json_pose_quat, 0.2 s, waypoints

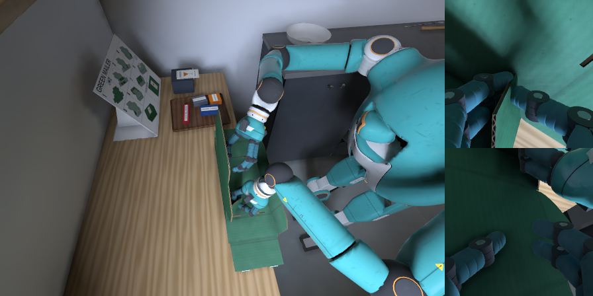R 594 22 984, 51 54 -67, -58 79 19, 26, tips 0 -22 146, 12 21 147, -12 21 147. L 576 91 822, 35 -8 -93, -46 85 -25, 0, tips 0 0 138, 12 -13 147, -12 -12 146. Base. Camera 670 352 1508, -8 -60 -80, -99 14 0
{"right": {"position": [0.594, 0.022, 0.984], "rotation": [0.348, -0.249, 0.880, 0.206], "gripper": 0.026, "thumb": [0.000, -0.022, 0.146], "index": [0.012, 0.021, 0.147], "middle": [-0.012, 0.021, 0.147]}, "left": {"position": [0.576, 0.091, 0.822], "rotation": [0.160, -0.257, 0.949, -0.087], "gripper": 0.000, "thumb": [0.000, 0.000, 0.138], "index": [0.012, -0.013, 0.147], "middle": [-0.012, -0.012, 0.146]}, "base": [0.000, 0.000, 0.000]}

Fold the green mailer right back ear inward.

{"right": {"position": [0.596, 0.022, 0.983], "rotation": [0.347, -0.249, 0.881, 0.206]}, "left": {"position": [0.574, 0.094, 0.801], "rotation": [0.149, -0.257, 0.952, -0.076], "thumb": [0.000, -0.008, 0.135], "index": [0.012, 0.007, 0.138], "middle": [-0.012, 0.007, 0.138]}}
